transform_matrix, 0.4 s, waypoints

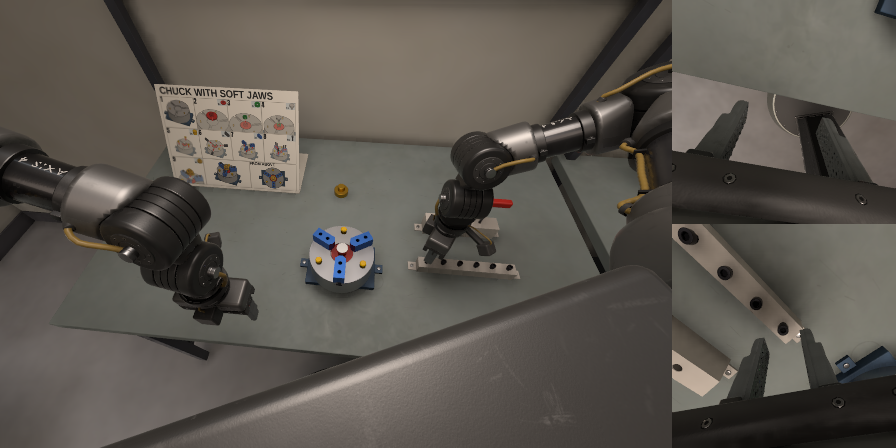R 360 -348 906, 0 0 -100, -61 79 0, 33. L 332 120 973, 0 0 -100, -38 -92 0, 69. Base. Head -17 56. Camera 119 -22 1511, 54 -17 -83, -30 -95 0
right matrix: -0.795 -0.607 0.001 0.360 -0.607 0.795 0.000 -0.348 -0.001 -0.001 -1.000 0.906; gripper: 0.033
left matrix: 0.924 -0.383 0.003 0.332 -0.383 -0.924 -0.002 0.120 0.003 0.001 -1.000 0.973; gripper: 0.069
base: 0.000 0.000 0.000
head: -0.301 0.970

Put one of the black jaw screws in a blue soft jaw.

right matrix: -0.801 -0.599 0.002 0.361 -0.599 0.801 -0.002 -0.349 0.000 -0.003 -1.000 0.875
left matrix: 0.924 -0.383 0.003 0.332 -0.383 -0.924 -0.002 0.121 0.003 0.001 -1.000 0.973
